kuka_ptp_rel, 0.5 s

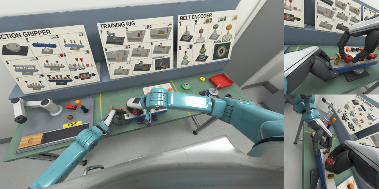R joints 38 35 -67 120 28 -66 30, 366 -46 86, 0 0 -100, 71 70 0, 20, tips 15 30 124, 21 65 126, 4 65 125. L joints 5 28 -45 107 17 -27 68, 367 4 45, 0 -79 -62, -100 -1 0, 17, tips 15 -25 124, 14 -69 125, 6 -45 63. Torso joints 418. Base. Head -14 54. Camera 106 -18 615, 56 -14 -81, -25 -97 0

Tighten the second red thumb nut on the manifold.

R: PTP_REL {A1 -10.75, A2 -18.88, A3 4.22, A4 -3.34, A5 -33.02, A6 -34.41, A7 36.37}
R: GRIP(4.9)
R: SET_thumb({thumb_x -0.2, thumb_y -1.0, thumb_z 0.5})
R: SET_index({index_x 0.8, index_y 1.1, index_z -0.1})
L: GRIP(1.2)
